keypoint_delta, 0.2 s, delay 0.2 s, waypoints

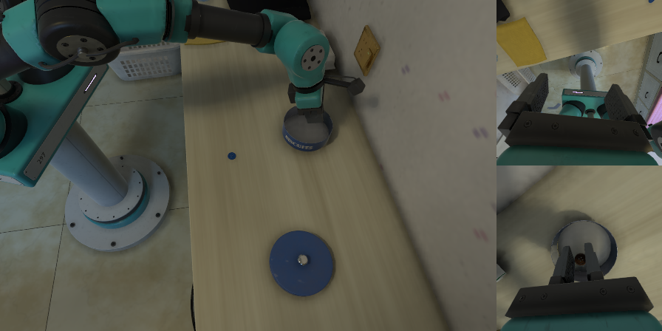R 171 550 454, 33 94 -6, -19 0 -98, 20. L -145 321 630, 0 100 0, -29 0 -96, 94. Camera 625, 1 87 49, 100 -1 0

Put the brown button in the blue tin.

R500500499495500481503500520 L500500500
